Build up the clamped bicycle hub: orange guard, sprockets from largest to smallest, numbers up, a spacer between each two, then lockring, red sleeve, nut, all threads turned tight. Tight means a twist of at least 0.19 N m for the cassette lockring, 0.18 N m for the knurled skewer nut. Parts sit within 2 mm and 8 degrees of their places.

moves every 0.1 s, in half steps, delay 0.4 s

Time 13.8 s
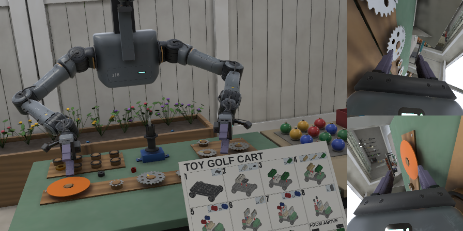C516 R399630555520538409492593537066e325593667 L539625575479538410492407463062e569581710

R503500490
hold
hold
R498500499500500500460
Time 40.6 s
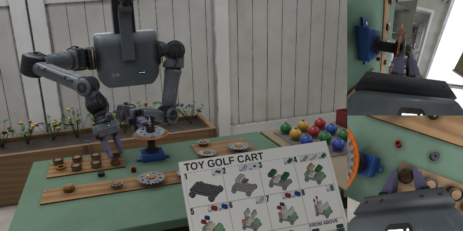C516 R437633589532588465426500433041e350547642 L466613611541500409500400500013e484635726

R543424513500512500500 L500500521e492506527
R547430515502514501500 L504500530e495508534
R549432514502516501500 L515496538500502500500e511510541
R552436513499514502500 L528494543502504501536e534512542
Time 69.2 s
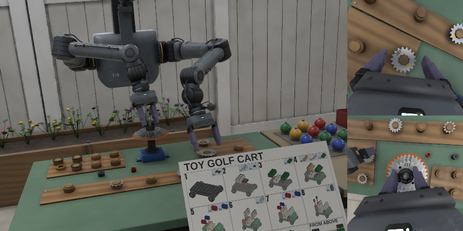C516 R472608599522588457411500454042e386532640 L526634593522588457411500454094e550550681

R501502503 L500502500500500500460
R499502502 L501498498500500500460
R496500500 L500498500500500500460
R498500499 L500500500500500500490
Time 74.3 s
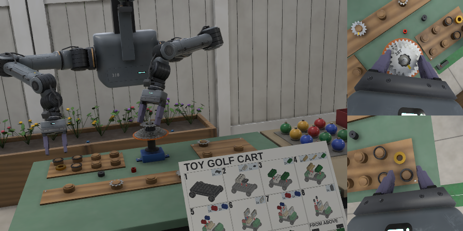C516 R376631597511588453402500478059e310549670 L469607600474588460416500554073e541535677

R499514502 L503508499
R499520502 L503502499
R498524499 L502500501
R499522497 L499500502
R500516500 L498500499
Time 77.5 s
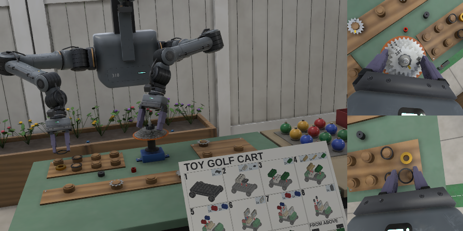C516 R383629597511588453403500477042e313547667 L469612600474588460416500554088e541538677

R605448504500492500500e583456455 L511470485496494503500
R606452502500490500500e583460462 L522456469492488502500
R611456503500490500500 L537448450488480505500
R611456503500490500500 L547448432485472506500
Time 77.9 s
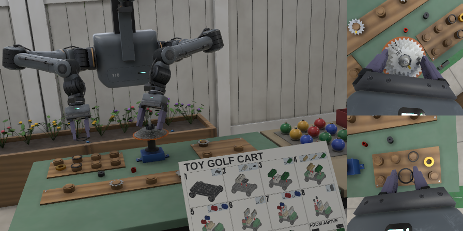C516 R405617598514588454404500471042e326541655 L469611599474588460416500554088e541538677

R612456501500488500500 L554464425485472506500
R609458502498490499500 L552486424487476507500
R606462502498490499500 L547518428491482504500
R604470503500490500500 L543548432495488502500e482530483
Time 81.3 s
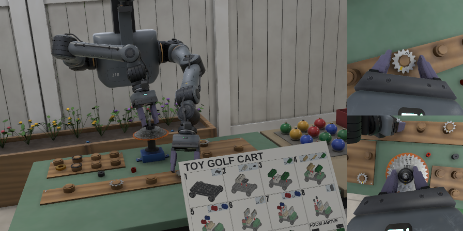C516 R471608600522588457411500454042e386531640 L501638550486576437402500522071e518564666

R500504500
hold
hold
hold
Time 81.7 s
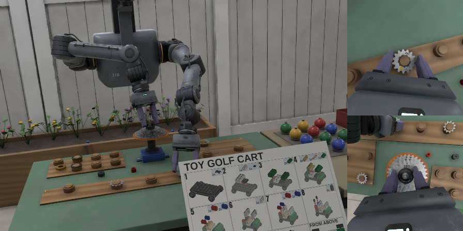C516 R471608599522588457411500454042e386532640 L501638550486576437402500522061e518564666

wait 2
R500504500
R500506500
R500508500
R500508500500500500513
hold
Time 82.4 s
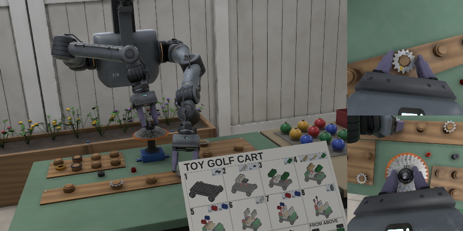C516 R471609599522588457411500454042e386532640 L501638550486576437402500522061e518564666

hold
R500500500
hold
hold
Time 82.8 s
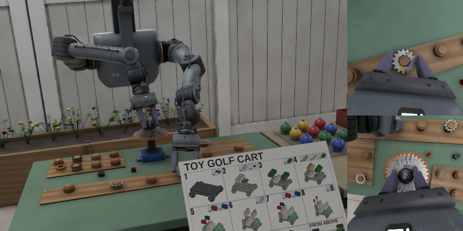C516 R471611600522588457411500454042e386533640 L501638550486576437402500522061e518564666

hold
L500498500
L500494500
L500488500
L500484500
R498494503 L499478502500498500500
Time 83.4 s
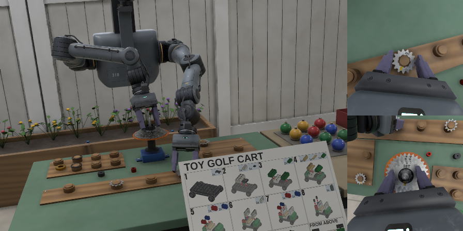C516 R471611600522588457411500454055e386533640 L501638550486576437402500522061e518564666

R495486509 L496474507500496500500
R487474515 L491466525500488500500
R476466523500502500504 L485456542500480500500
R455468523500504500500 L478444559502472501500
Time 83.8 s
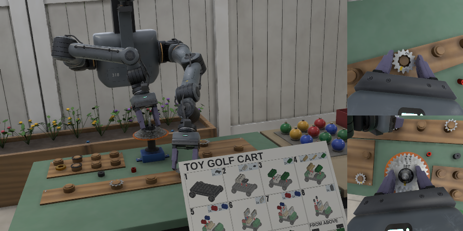C516 R471611600522588457411500454055e386533640 L501635550486576437402500522061e519562666

R433478517500506500500 L474438570502468501500
R410488509502508501500 L468434574500466500500
R396496506502508501500e409496511 L465434570500466500500
R391506503500510500500e403500517 L459432564503466499500e476456493
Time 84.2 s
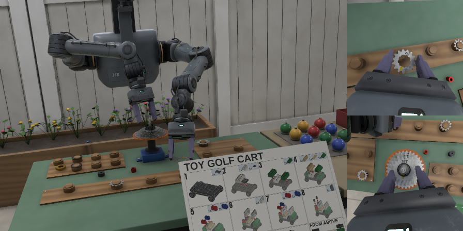C516 R467604604521588457411500455055e382530640 L499626557493576436401500510061e528556668

R393516499500512500500e407508519 L453432559503468499500e457452487
R397528495500510500500e413520520 L449432554501470498500e443444487
R401542493500510500500e418530520 L451438555501472498500e433428492
R405556490502510501500e424536521 L451456559502476501500e436426499
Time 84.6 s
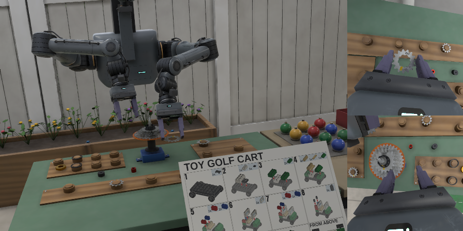C516 R450602606519588456408500460059e365528642 L493613571507576435401499488061e535547672

R410562489502510501500e429540524 L454476561502480501500e443436503
R410566489500510500500e432542528 L461494558503486499500e450448507
R413564488500510500500 L468506553503490499500e457456508
R419560489500508500500 L476518539e467468506
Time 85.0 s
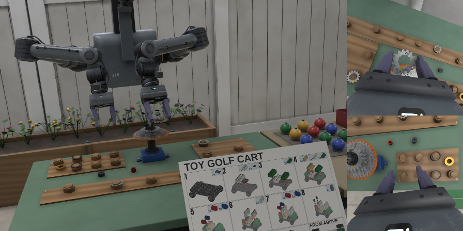C516 R424610605515588454405500468059e345532646 L481597585523576439407499464061e524534669

R430552490500506500500 L486524522500496500500e473478503
R449536492500506500500 L494528510e478486502
R469522494 L499528502e483490502
R488510498 L501528498e486494501
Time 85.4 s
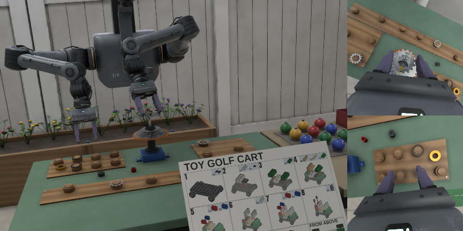C516 R404624602512588454403500475059e330541653 L473596597529576442411500455061e514522671

L500526500e488498500
L500518500
L500510500
L500506500
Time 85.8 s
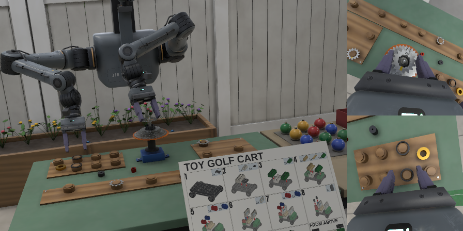C516 R394631601510588454402500479059e322546658 L471602599529576442411500454061e508518671

hold
hold
hold
R500504500 L500504500
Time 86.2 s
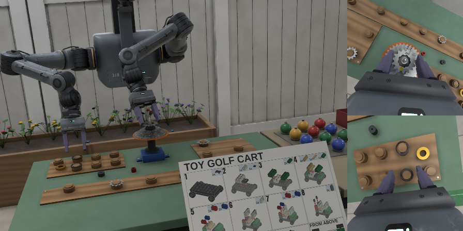C516 R394631601510588454402500479059e322546658 L471606599529576442411500454061e507519671

R498508499 L500508500
R498514499 L502506501
R498520499 L502502501
R500522500 L498500499
R500522500 L497500498
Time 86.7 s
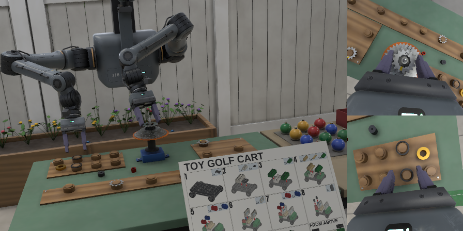C516 R394632601510588454402500479059e322546658 L471607599529576442411500454061e507519671

R499518502 L499500497
R500510500500500500460 L501500498
R501504498498500499460 L502500501
R500502500498500499460 L503500504
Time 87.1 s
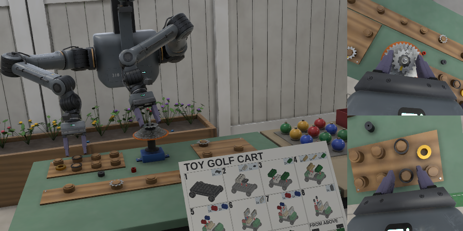C516 R394636600510588453402500479059e322548658 L471608599529576442411500454061e507520671

R499500502500500500460 L499500502
R500500500502500501460 L496502500
R500500500500500500490 L498502499
R500500500500500500490
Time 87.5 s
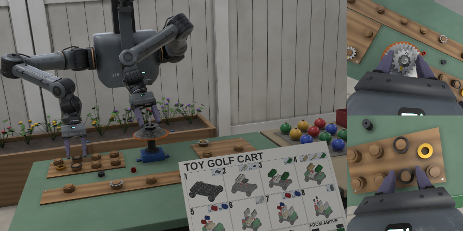C516 R394638600511588453402500479046e322549658 L472608599529576442411500454061e507520671

R497500501500500500490 L500502500
L500502500
R500500500 L500502500
hold
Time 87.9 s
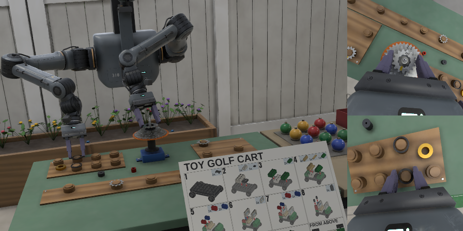C516 R394638600511588453402500479042e322549658 L471608599530576442411500454061e506520671

hold
hold
hold
hold
L500502500
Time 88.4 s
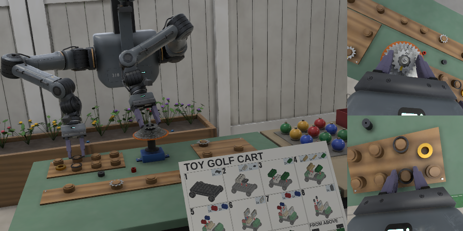C516 R394638601511588453402500479042e322549658 L471608599529576442411500454061e507520670

L500506500
L500508500
L500508500500500500515
hold
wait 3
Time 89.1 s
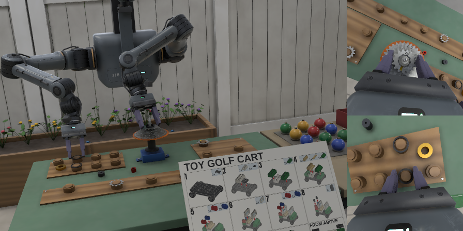C516 R394638601511588453402500479042e322549658 L471610599529576442411500454061e507521670

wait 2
R500498500
R500494500
R500488500
R500482500 L500498500
R507476499 L500492500
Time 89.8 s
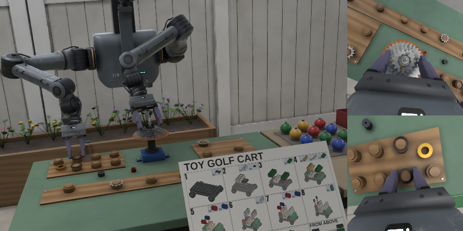C516 R394638601511588453402500479042e322549658 L471610599529576442411500454076e507521670

R519470499 L500482500
R541460500500496500500 L501464498
R562448500499494502500 L503446499
R581438499499492502500e560458463 L503438502
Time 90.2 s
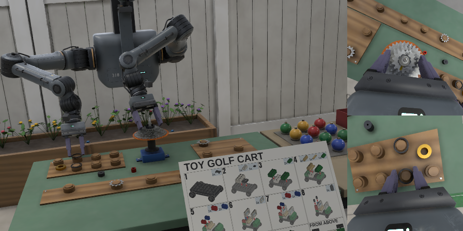C516 R394636601511588453402500479042e321548658 L471610599529576442411500454076e507521670

R591436501502492501500e572454462 L509440505500500500496e505456524
R596436501502490501500e574456466 L529460514502498501500e519460527
R598438500500490500500e577462470 L553484525503496502500
R601440499500490500500e579466473 L576510536505494503500
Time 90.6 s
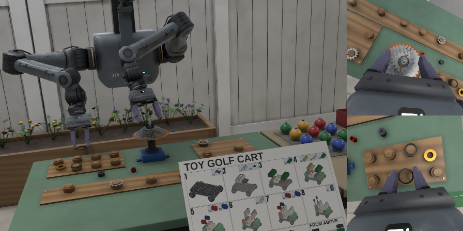C516 R402627601512587453403500476042e327544654 L471602599529576442411500454076e508517672

R604446499500488500500e583466478 L590528544505490503500
R605448497500488500500e584464485 L594542546507490504500
R605448497500488500500 L590552544507490504500
R602456498500488500500 L586564539509488505500
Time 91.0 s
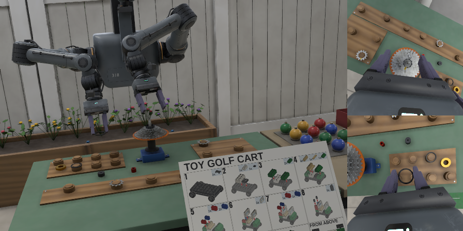C516 R420614601514588454405500470042e343535646 L476593602529577443412499453076e513509677

R598466497499490497500 L582574534508486507500
R589482497499492497500 L575582533508486507500
R577498497500494500500 L572584531509486505500e548542509
R557512500 L567578528509488505500e541538509
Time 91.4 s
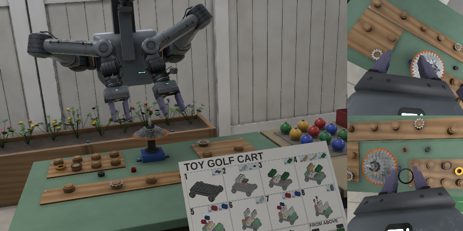C516 R446601600518588456408499461042e363527642 L498602612531581450415499447072e531512682

R537520500 L559568526509490505500e543544513
R516528500 L542550519505492503500e540548511
R503534499 L524530511503494504500e527534508
R498532499 L510512503
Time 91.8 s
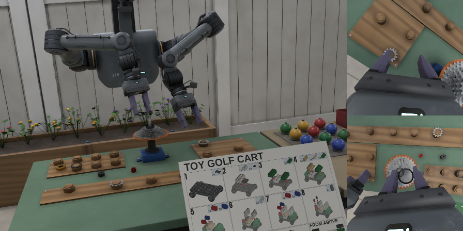C516 R466596599522588458411500455042e380526642 L515620619532585458422499438072e543521684

R498526499
R500520500 L500500500
R500512500
hold
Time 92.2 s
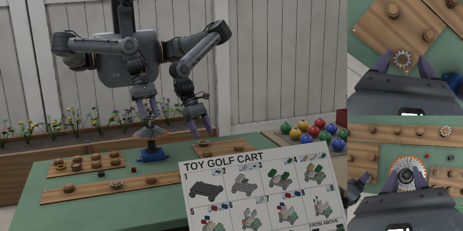C516 R472602600522588457411500455042e386529641 L525631624532588464426500433072e552530686

R500502500
hold
hold
R500504500 L500504500
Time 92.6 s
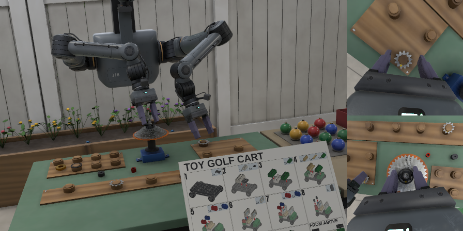C516 R472607599522588457411500455042e386531640 L526631624532588464426500433072e552531687

R498508499 L500508500
R500508500 L499514502
L499520502
R500500500 L500522500
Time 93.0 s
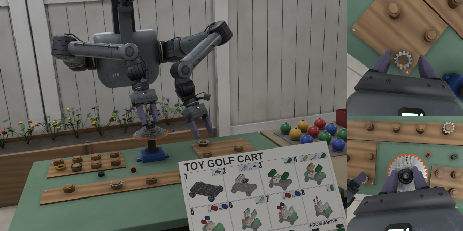C516 R472607599522588457411500455042e386531640 L526631624532588464426500433072e552530687

R497500498 L500522500e503524495
R499500497 L499518502e505528496
R502502497 L500512500500500500460e505522498
R502502501 L498504499500500500460e503512499
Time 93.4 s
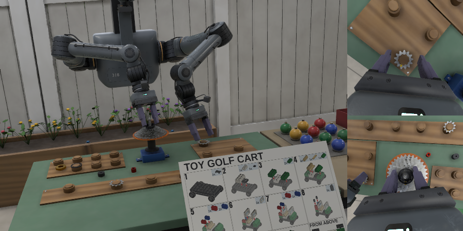C516 R472608599522588457411500455042e386532640 L525634624532588464426500433072e552532686

R501502503 L501500498500500500460
R499500502
R496500500 L500500500
R498500499 L499500502500500500460
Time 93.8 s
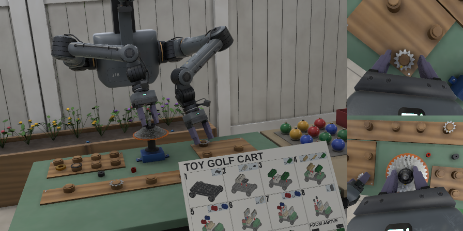C516 R472608599522588458411500455042e386532640 L525638624532588465426500433072e553537685

L499500502500500500490
R500502500 L500500500500500500490
R500504500 L500500500500500500490
hold
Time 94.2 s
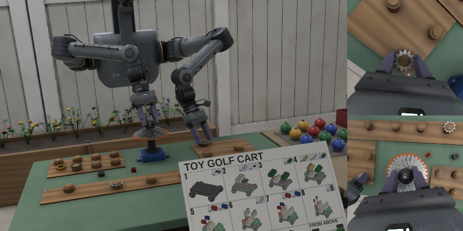C516 R471608599522588457411500455042e385532640 L526638624532588465426500433053e553538685

hold
hold
hold
hold
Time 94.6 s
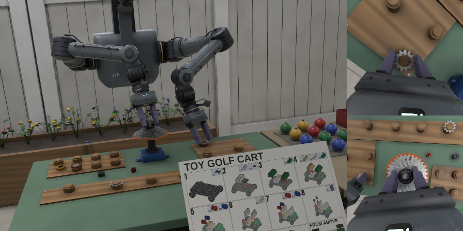C516 R471609599522588457411500455042e386532640 L525638624532588465426500433053e553538685

hold
R500502500
R500504500
R500504500500500500513
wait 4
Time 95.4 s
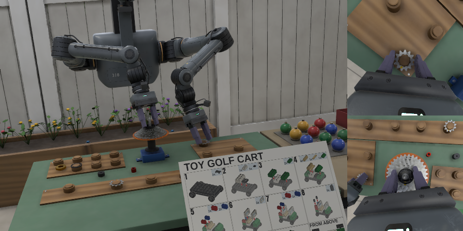C516 R471609599522588457411500455042e386533640 L525638624532588465426500433053e553538685

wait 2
L500498500
L500494500
L500488500
R500498500 L498482499
R498492503 L495476497
